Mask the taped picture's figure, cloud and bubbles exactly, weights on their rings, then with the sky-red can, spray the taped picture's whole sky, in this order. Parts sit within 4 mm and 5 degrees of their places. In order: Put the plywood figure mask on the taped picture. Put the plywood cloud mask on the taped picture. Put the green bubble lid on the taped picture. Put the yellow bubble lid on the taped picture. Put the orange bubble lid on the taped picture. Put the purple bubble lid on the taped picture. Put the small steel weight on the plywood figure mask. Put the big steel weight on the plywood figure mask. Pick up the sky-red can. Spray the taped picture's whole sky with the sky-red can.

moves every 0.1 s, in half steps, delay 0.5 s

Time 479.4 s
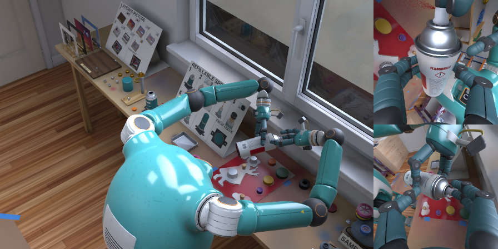C543 R583817566429549551567523571061t500461645i512538646m488540647e595808471 L568825571492565425497424435059t500539645i512463647m488462647e499799607

R487504513505494502500 L514494520505496497500
R481504516507494501500 L509494522509496496500
R471504514507494501500 L500492522511496495500
R463504511508494503500m500471494 L489492519510496497500
R458506510511494504500e495518498 L484490517511496499500
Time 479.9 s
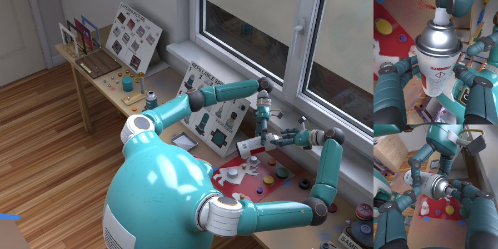C543 R583817567429549551567522571061t500461645i512538646m488539646e595808471 L568825572492566425497425434059t500539645i512463647m488462647e499799607

R455506509509494505500m500471494 L482490518511498499500
R456504506509494505500 L483490515511498499500
R455508509509492505500 L483492515511498499500
R455508509509492505500 L483492515511496499500
R455508509509494505500 L481490516509496500500e478484518
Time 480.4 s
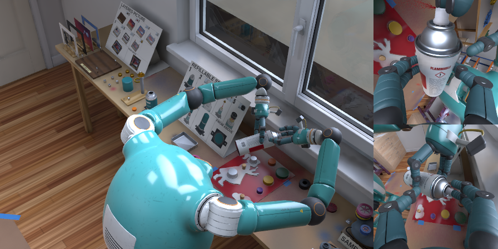C543 R581817571431547555567515573061t500461645i512538646m488539646e594810473 L567826576494571430495430429059t500539645i512463647m488462647e497797610

R454508507510494506500 L481490516508498498500
R454508507509494505500 L483490515510498497500
R455508509509494505500 L486492516511498499500
R455510509509492505500m500472495 L486492516511498499500
R455512509509492505500 L483492515511498499500
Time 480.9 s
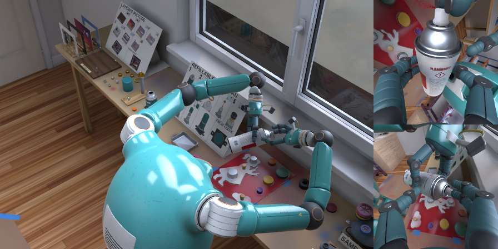C543 R574818573430541559567507574060t500461645i512538646m488538646e592814471 L560826579494578438496438422059t500539645i512463647m488462647e490796614

R455512509509492505500 L483492515511498499500
R455510509509494505500m500472495 L486492516510498497500
R455512509509494505500 L486492516510498497500
R454512511509492505500 L486492516511498499500
R454512511509492505500m500473495 L485494514511498499500
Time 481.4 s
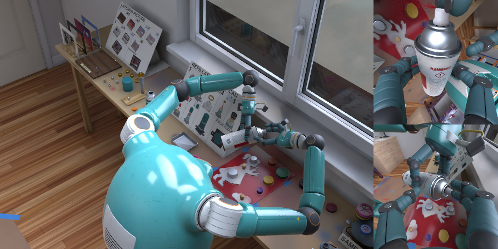C543 R567819576430534563567500574060t500461645i512538646m488538646e590820470 L552826583493583445496445417059t500538645i512463647m488462647e484794619

R454514511507492505500 L486494516510498497500
R453516510506492504500 L484494517510498497500
R454516511508492503500 L484494517510498497500
R454516511509492505500 L486494516511500499500
R454516511509492505500m500474496 L486496516511500499500
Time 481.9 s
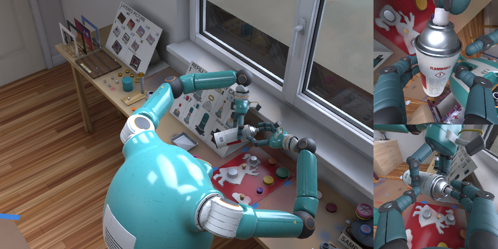C543 R561820579430527566567493574060t500461645i512538646m488537646e587826471 L545827587492588454497453412059t500538645i512463647m488462647e478792622

R454516511508492503500 L487494515510500497500
R453516514506492504500m500475496 L486494516510498497500
R453516514506492504500 L486496516510498497500
R454516516506492504500 L487496518508500498500
R454518516508492503500m500475496 L488496517508500498500
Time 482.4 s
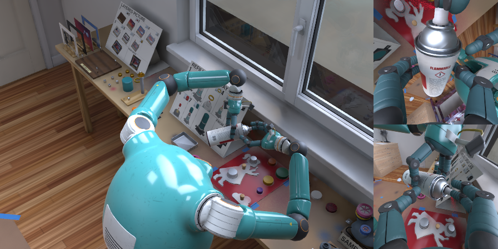C543 R554823583430520568567487573060t500461645i512538646m488537646e583832473 L538828591491592462498462408059t500538645i512463647m488462647e472791624

R454518516508492503500m500476496 L488496517510500497500
R457518517506492504500e478514520 L489496519510500497500
R463518520505494502500 L495498522509502496500
R472520525506494499500 L506500526509502496500
R484520526506494499500m500477496 L518500527508502494500
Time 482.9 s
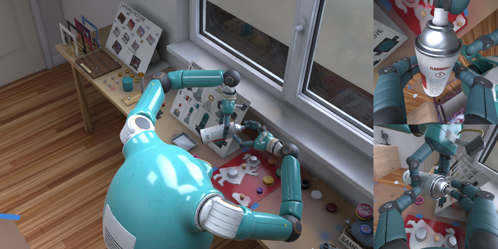C543 R547825587429514569567482572060t500461645i512538646m488537647e578837475 L532830595490595470498470405059t500538645i512463647m488462647e466790626

R494516523504494498500 L525498523507502492500
R491510513 L525494514
L518490505
R480506501m500478496
R479506499498492501500
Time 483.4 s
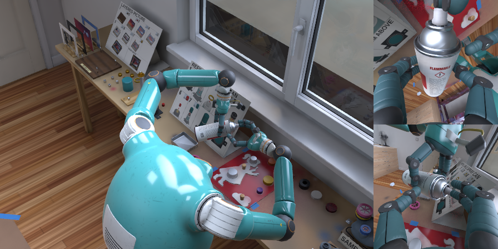C543 R542828592430508571568476570060t500461645i512538646m488537647e573840479 L527832601490597478498478403059t500538645i512463647m488462647e461789627

hold
R482506500 L515490499
R493506504497494499500m500479496 L526490503499502494500
R505504506496494497500 L538490506498502492500
R512502501495494498500 L545488500496502493500
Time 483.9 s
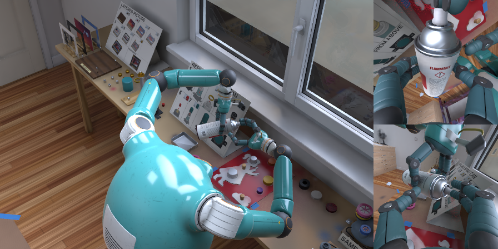C543 R544830595430507572568473568060t500461645i512538646m488537647e572840482 L529834604491598481497481402059t500538645i512463647m488462647e461789627

R513498494492494497500m500479497 L545486491495502494500
R511496486490494498500 L542484486492502493500
R509494482488492499500m500479497 L540482482492502493500
R506496481489492501500 L537482480493500495500
R506494481489494501500m500479497 L538480481493500495500
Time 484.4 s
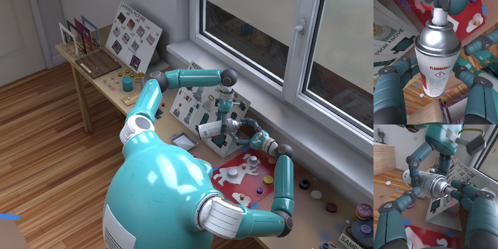C543 R547830596431508572568473568060t500461645i512538646m488537646e573839482 L531834605492598480496480402059t500538645i512463647m488462647e463790626

R507494483488494499500 L538482481490500494500
R507494483488492499500 L536482482490500494500
R507494483487492502500m500479497 L536482482491500495500
R507496483487494502500 L537482484491500495500
R508494485487494502500 L539482483490500494500
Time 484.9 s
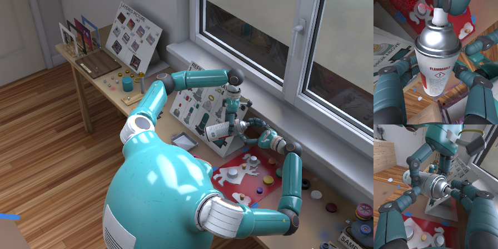C543 R554828593431514571567476570060t500461645i512538646m488538646e577835480 L539833602494596474495474404059t500538645i512463647m488462647e470791624

R508494485487494500500 L537482484490500494500
R508496485487494500500 L537484484489500496500e526492489
R508498485487492502500 L537484484489500496500
R508496485487492502500 L537484484489500496500
R508494485487494502500e512474501 L538482486490498494500
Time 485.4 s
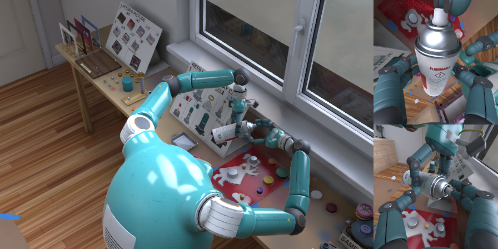C543 R561825588432521570567481571060t500461645i512538646m488538646e582830478 L546831597495594466495466406059t500538645i512463647m488462647e476792622

R509496487487494502500e512474501 L536484487490498494500
R509498487487494502500 L536486487488498495500
R509500487487494502500 L536488487489500496500
R510496488487494502500 L539486488489500496500
R511496486487494502500 L539486488489498496500
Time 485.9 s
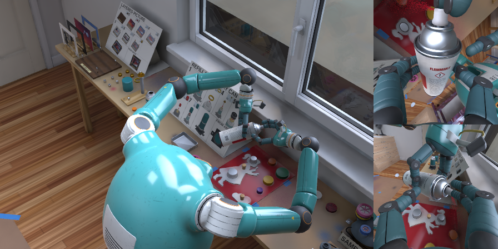C543 R567823585432528567567488573060t500461645i512538646m488538647e586825476 L553830593496590457494457410059t500538645i512463647m488462647e482792620

R509500487486494503500 L536486487489498496500
R510498488487494502500 L536486487489498496500
R512498488487494502500m500477496 L537488489489498496500
R512500488486494503500 L537490489489498496500
R512500488486494503500 L537490489487498497500
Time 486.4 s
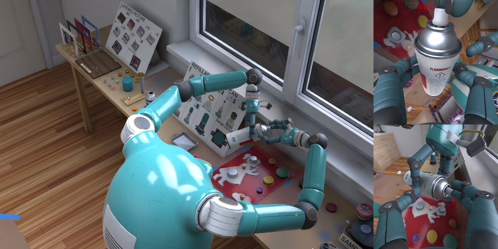C543 R574821581432535565567494574061t500461645i512538646m488539647e590818475 L560829589497586449493449414059t500538645i512463647m488462647e488793616

R512500488487494504500m500476496 L537490489487498497500
R512500488487494504500 L537490489489498496500
R510500488487494502500 L535490489490498498500
R510502488487494502500 L535490489490498498500
R508502489488494504500m500475495 L531492491490496498500
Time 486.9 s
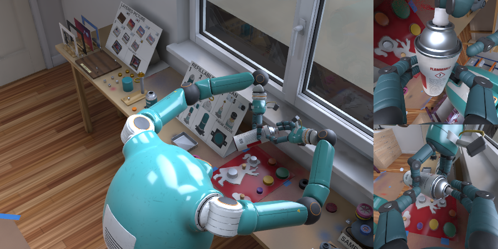C543 R581820578432542561567501574061t500461645i512538646m488539647e592812476 L567828585498581441493441419059t500539645i512463647m488462647e495794611

R508500494491496504500t500495500i500505501m500479497 L528492493492496497500
R527492500t500493500i500508501m500483498
R549486505i500507500m500484498
R551484508m500488498
R544486507498498501500t500498500m500507501 L503498501498500501500
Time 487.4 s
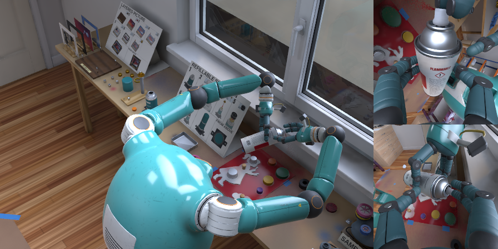C543 R588819576432548556567508574061t500461645i512538646m488540647e593807479 L574828581498575434492434426059t500538645i512463647m488462647e503794605

R535488503m500517502 L500498500
R521490501m500517501
Rm500512500
L500498500
hold
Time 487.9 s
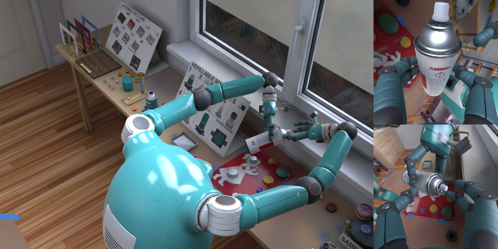C543 R598817576431548553566512575064t500454646i512545647m488526645e591797488 L578827581500572431492431428059t500538645i512463647m488462647e506793602

hold
hold
R504502496500508500500 L486500498
R505500487501516497500 L471500495
R501500475501524497500 L455498495
